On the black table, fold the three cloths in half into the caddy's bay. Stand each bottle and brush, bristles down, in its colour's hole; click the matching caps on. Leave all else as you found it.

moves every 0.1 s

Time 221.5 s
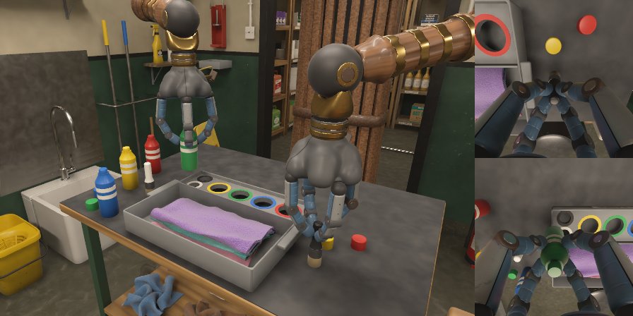C522 R472562451500600500519500402038t500472679i530500679m500529679r472500678e431472545 L540582380500600500598500519013t500518678i516500680m500485679r484500680e636485413

R532499481e513504470
R532499481e514504470
R533499481e516504470
R533498481e517504471
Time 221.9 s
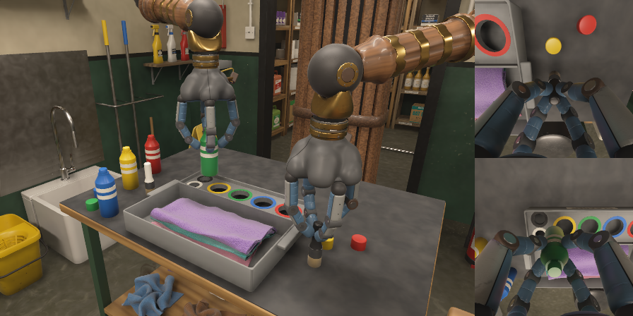C522 R486562442500600501519501402038t500472679i530500679m500529679r472500678e437473532 L540582380500600500598500519013t500518678i516500680m500485679r484500680e636485413

R532499480e518504471
R532500481e519504471
R531501482e519504473
R523504487e516505480
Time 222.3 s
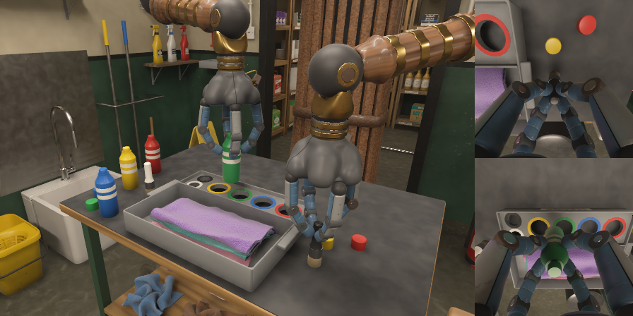C522 R500562433500600501519501402038t500472679i530500679m500529679r472500678e445475520 L540582380500600500598500519013t500518678i516500680m500485679r484500680e636485413

R514509492e512506488
R506512497e508508495
R502513500m502488495e505507499
R500510502
